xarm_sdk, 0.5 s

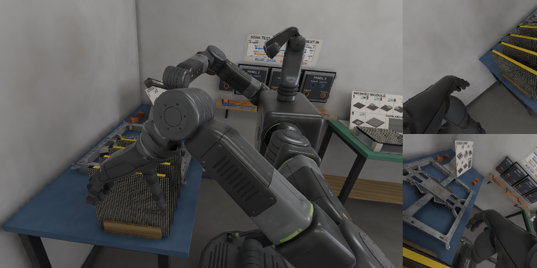R 395 25 301, -1 10 -99, 2 -99 -10, 42, tips 15 18 124, 24 75 125, 6 75 125, -10 40 66, -21 39 59. L 356 474 349, 0 0 -100, -100 0 0, 96, tips 15 12 123, 21 -106 124, 4 -106 125, -13 -107 122, -28 -104 102. Base. Camera 184 762 651, 14 -89 -44, -98 -19 7
right.set_servo_cartesian([394.8, 25.2, 301.3, -174.1, 0.3, 1.3])
right.set_gripper_position(369)
right.move_thumb(15.2, 18.3, 124.4)
right.move_index(23.8, 74.9, 125.3)
right.move_middle(6.5, 75.2, 125.3)
right.move_ring(-9.8, 40.1, 65.6)
right.move_little(-21.2, 39.4, 59.2)
left.set_servo_cartesian([355.6, 473.6, 349.0, 179.9, 0.0, -90.0])
left.set_gripper_position(850)
left.move_thumb(15.0, 12.0, 123.1)
left.move_index(21.1, -105.7, 124.2)
left.move_middle(4.0, -106.2, 125.3)
left.move_ring(-12.6, -106.9, 121.5)
left.move_little(-28.2, -104.4, 102.2)
base.move(0.0, 0.0, 0.0)

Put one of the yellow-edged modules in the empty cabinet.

right.set_servo_cartesian([395.8, 26.1, 301.2, -174.2, 0.4, 1.3])
right.set_gripper_position(368)
right.move_thumb(15.2, 18.5, 124.4)
right.move_index(23.8, 74.5, 125.4)
right.move_middle(6.6, 75.3, 125.4)
right.move_ring(-9.8, 40.2, 65.5)
right.move_little(-21.0, 39.4, 59.1)
left.set_servo_cartesian([356.3, 474.5, 348.6, 179.8, -0.1, -89.9])
base.move(87.6, 47.7, 3.5)
